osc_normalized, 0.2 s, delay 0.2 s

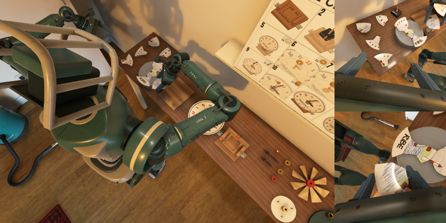R 373 -4 98, -37 45 -81, 86 51 -11, 74. L 410 336 204, 32 -55 -77, -87 -49 -1, 110. Base. Camera 15 -349 906, 28 25 -93, 54 -84 -6

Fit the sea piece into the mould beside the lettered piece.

[-0.006, 0.014, -0.028, -0.007, 0.007, 0.107, -0.28, 0.000, 0.000, 0.000, 0.000, 0.000, 0.000, -1.00, 0.000, 0.000, 0.000]
